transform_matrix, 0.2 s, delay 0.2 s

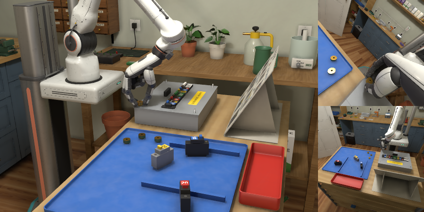R 413 -167 96, 0 0 -100, -95 -31 0, 17, tips 22 46 176, 33 85 177, 9 85 177, -14 58 84, -30 58 76. Base. Camera 953 -1416 599, -32 88 -36, 94 34 -2
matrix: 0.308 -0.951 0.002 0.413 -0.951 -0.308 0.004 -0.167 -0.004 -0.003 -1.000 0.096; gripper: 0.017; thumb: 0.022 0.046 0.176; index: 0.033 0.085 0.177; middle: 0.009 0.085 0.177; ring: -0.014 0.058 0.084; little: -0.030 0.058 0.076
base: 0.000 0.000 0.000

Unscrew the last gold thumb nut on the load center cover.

matrix: 0.909 -0.418 -0.002 0.412 -0.418 -0.909 -0.007 -0.167 0.001 0.007 -1.000 0.096; gripper: 0.002; thumb: 0.022 0.057 0.174; index: 0.033 0.081 0.177; middle: 0.009 0.080 0.175; ring: -0.015 0.059 0.080; little: -0.030 0.059 0.073
